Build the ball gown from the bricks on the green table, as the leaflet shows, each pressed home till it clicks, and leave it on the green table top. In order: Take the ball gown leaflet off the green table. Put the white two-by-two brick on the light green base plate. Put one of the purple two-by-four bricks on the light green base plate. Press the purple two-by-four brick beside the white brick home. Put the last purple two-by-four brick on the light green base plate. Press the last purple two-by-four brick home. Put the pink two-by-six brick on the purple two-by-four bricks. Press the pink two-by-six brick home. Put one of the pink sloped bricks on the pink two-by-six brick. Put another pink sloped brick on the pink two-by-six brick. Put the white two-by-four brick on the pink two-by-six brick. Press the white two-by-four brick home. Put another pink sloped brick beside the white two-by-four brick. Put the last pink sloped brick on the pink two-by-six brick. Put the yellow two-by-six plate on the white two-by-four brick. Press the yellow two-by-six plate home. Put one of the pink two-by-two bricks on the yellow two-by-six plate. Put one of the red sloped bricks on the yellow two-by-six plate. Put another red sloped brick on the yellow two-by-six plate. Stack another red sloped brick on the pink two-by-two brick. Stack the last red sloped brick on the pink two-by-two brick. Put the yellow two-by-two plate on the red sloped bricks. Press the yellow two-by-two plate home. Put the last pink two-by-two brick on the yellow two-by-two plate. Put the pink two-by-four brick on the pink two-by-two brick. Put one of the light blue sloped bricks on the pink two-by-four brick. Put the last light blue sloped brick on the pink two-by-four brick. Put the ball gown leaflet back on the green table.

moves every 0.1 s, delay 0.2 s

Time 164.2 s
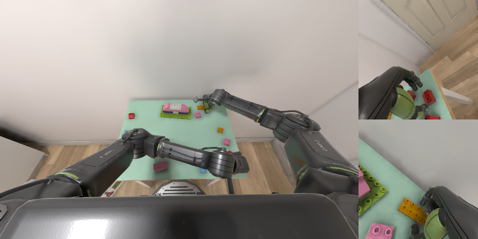C555 R539650379499600500493500600028t516517607i516577607m506544574r490540566l479539559e593584300 L555637282498598517401500488037t515479625i524427625m506427625r490460566l479461559e461602295 E499555

hold
hold
hold
R499499498i500501501
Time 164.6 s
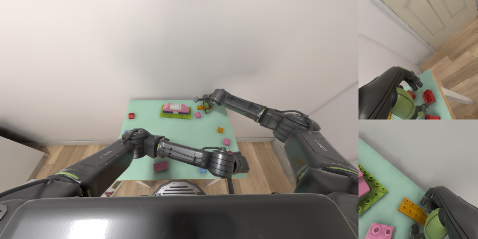C555 R540650378499600500493500600028t516517607i516576607m506544574r490540566l479539559e593584299 L555637282498598517401500488037t515479625i524427625m506427625r490460566l479461559e461602294 E499555

hold
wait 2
R499499498
hold
hold
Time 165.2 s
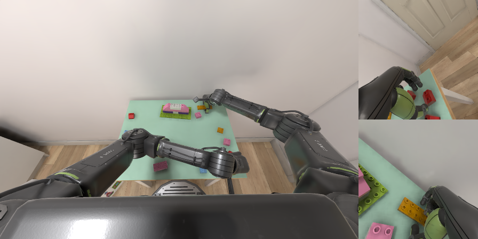C555 R539650378499600500493500600028t516517607i516577608m506544574r490540566l479539559e593584299 L555637282498598517401500488037t515479625i524427625m506427625r490460566l479461559e461602294 E499555

hold
R500500499t500505500i500495500
Rt501505500
R499501499i501495500
Rt501503500i501495500
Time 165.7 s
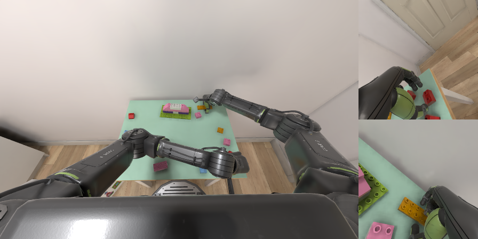C555 R540650378499600500493500600024t516520607i516574607m506544574r490540566l479539559e593584299 L555637281498598517401500488037t515479625i524427625m506427625r490460566l479461559e461602294 E499555

R499500499i500495501
Ri500496501
Rt500502500i500496501
Rt500503499i500495500
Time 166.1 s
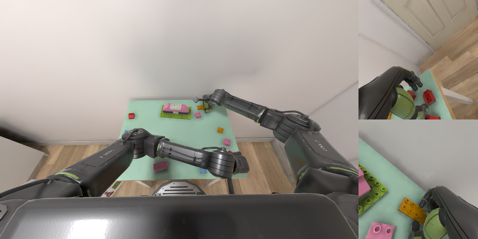C555 R540650378499600500493500600016t517524607i517567608m506544574r490540566l479539559e593584299 L555637282498598517401500488037t515479625i524427625m506427625r490460566l479461559e461602294 E499555

Rt500502500i500499500
Rt500501499i500498499
Rt500503499i501496499m500500497r500500497l500500498
Rt500504498i501495498l501500497
Rt500505499i501494499m500500497r500500497
Ri501494498m500500497r500500497l501501497
Rm500500497r500500497
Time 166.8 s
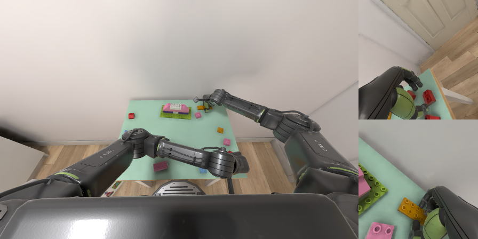C555 R540650378499600500493500600016t517525606i517567607m506544571r490540563l479539557e593584299 L555637282498598517401500488037t515479625i524427625m506427625r490460566l479461559e461602294 E499555

R499498499m500500497l500500498
R499495499m500500497r500500497l500500498
R499493499
R499490500m500500497r500501497l500501498
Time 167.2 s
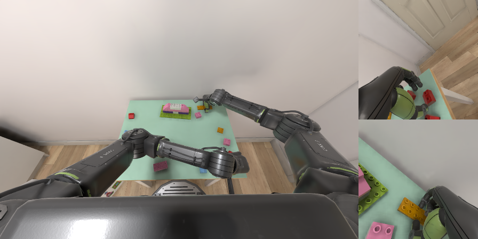C555 R540650378499600499493501600015t517525607i518567607m506544568r490540560l479540554e593584299 L555637282498598517401500488037t515479625i524427625m506427625r490460566l479461559e461602294 E499555

R499485500
R499478500m500500497l500501498
R497468499m500501498r499501499l500501499
R494460498
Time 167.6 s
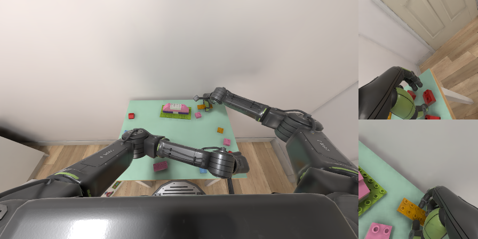C555 R540644378500600500493500600015t517525607i518567607m506544564r490541557l479541552e595582299 L555637281498598517401500488037t515479625i524427625m506427625r490460566l479461559e461602294 E499555

R486459497500501500500
R476464495500503500500r500502499e492486511
R465476492501504500500e483491514
R459486491501504499500
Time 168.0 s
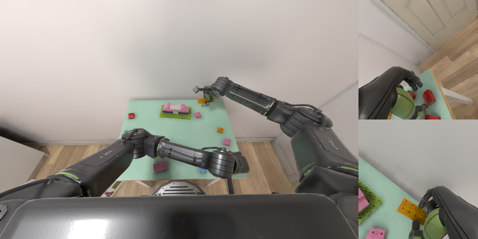C555 R535629377499600500494500600016t517525607i518567607m506545563r490542557l478541551e594576302 L555637281498598517401500488037t515479625i524427625m506427625r490460566l479461559e461602294 E499555

R456493490501504499500
R455496490500504500500
R456497490500504500500
R456498490501504500500
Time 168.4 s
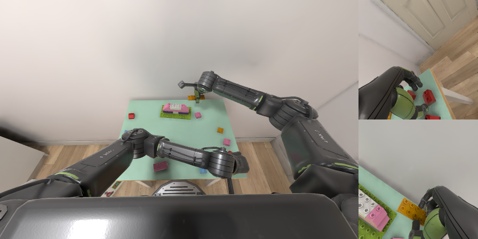C555 R518624373500600501501499600016t517525607i518567607m506545563r490543556l478541551e582577308 L555637281498598517401500488037t515479625i524427625m506427625r490460566l479461559e461602294 E499555

R457502490501504499500e463502509
R459506490501504499500
R470512493
R483517495501501500500
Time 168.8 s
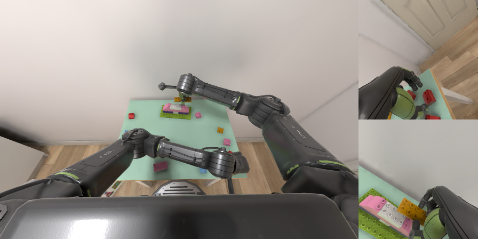C555 R499624369500600502507498600016t517525607i518567607m506545563r490543556l478541551e566578312 L555637281498598517401500488037t515479625i524427625m506427625r490460566l479461559e461602294 E499555

R493511498t501505497
R498503499
hold
hold
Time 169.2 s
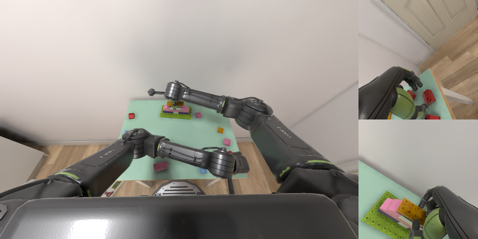C555 R493630368500600503509497600016t518525607i518567607m506545563r490543556l478541551e562581311 L555637281498598517401500488037t515479625i524427625m506427625r490460566l479461559e461602294 E499555

R500499499499500500500
R500501499497500502500
R501503500495499504500
R502504500493498504500
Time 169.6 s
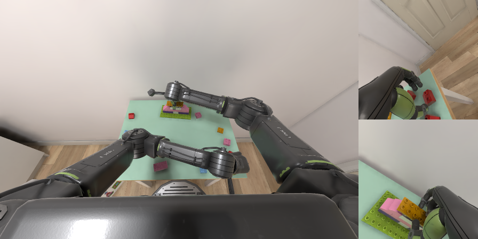C555 R493630367500600501509499600016t518525607i518567608m506545563r490543556l478541551e562581311 L555637281498598517401500488037t515479625i524427625m506427625r490460566l479461559e461602294 E499555

R501504500495499503500
R501503501498500501500
R501502501
R501502500
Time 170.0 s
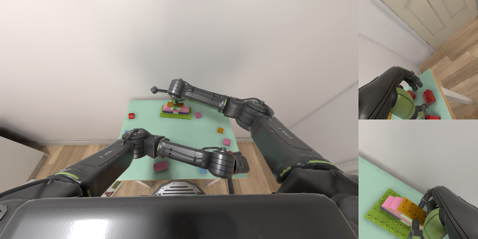C555 R494633368495600493507507600016t518525607i518567608m506545563r490543556l478541551e563582311 L555637281498598517401500488037t515479625i524427625m506427625r490460566l479461559e461602294 E499555

R502503500
R499498499
hold
hold
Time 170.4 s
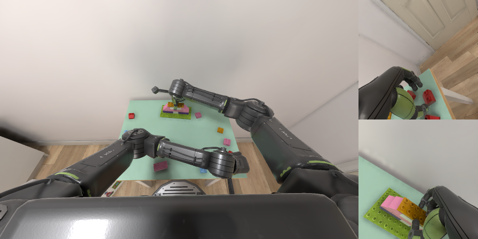C555 R494633368495600493507507600016t518525606i518567607m506545563r490543556l478541551e563582311 L555637282498598517401500488037t515479625i524427625m506427625r490460566l479461559e461602295 E499555

hold
hold
hold
hold
hold
